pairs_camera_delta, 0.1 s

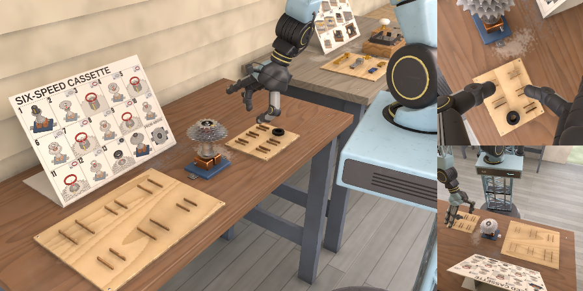R 106 -93 1346, -38 83 41, -41 -55 73, 48, tips 0 -37 162, 30 125 157, 0 34 160, -30 124 157. Camera 693, 0 -87 -50

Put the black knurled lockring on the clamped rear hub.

position x=+15 y=+6 z=+19 rotation rx=+0.2 ry=+1.2 rz=-1.1 grip=-2 thumb thumb_x=+0 thumb_y=-3 thumb_z=+2 index index_x=+0 index_y=+0 index_z=-1 middle middle_x=+0 middle_y=+1 middle_z=+0 ring ring_x=+0 ring_y=+1 ring_z=+0
